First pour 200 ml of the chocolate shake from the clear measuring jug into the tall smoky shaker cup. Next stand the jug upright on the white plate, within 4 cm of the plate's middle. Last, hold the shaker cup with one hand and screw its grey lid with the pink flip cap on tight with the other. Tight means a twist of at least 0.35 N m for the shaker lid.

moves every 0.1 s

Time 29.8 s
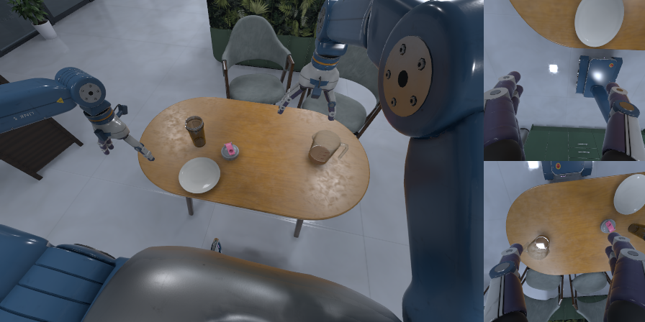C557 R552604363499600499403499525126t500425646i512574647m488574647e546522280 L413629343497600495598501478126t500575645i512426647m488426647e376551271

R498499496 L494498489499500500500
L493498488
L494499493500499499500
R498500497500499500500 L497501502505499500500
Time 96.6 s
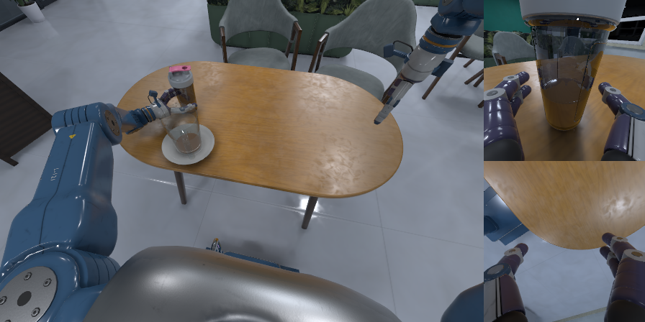C557 R601590355500600500564500577114t500434646i512565647m488565647e579515273 L444638420575505566566500425106t500563645i512439647m488439647e420580321

Lt500499500
hold
hold
hold
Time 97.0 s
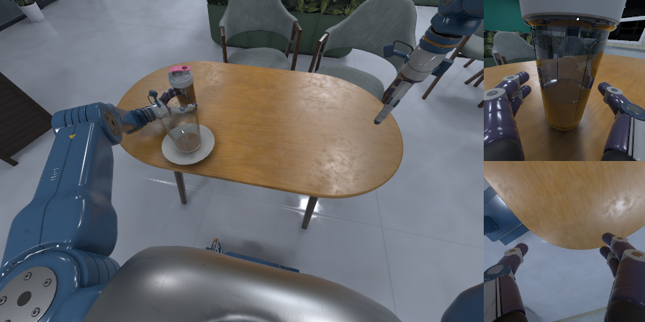C557 R601590355500600500564500577114t500434646i512565647m488565647e579515273 L444638420575505566566500425106t500562645i512439647m488439647e420580321

L496497493
L491496489
L484495482
L477493477
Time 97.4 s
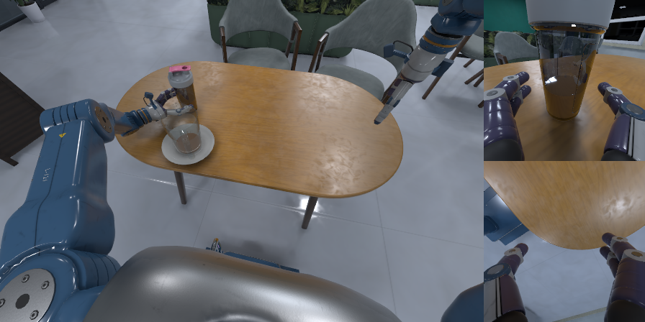C557 R601590355500600500564500577114t500434646i512565647m488565647e579515273 L440637415575505566566500425106t500562645i512439647m488439647e417577319

L469490472
L466487469
L467485470
L471485473
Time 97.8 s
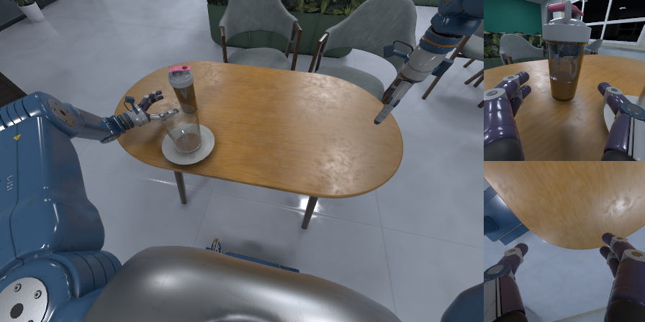C557 R601590355500600500564500577114t500434646i512565647m488565647e579516273 L427632405575505566566500425106t500562645i512439647m488439647e406569313

L477487479499500501500
L485490486
L492493493
L497496496
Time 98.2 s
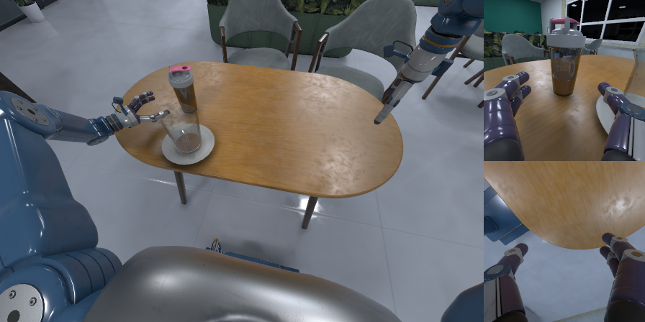C557 R601590355500600500564500577114t500434646i512565647m488565647e579515273 L422630401575506566566500425106t500562645i512439647m488439647e398566308

hold
hold
hold
hold
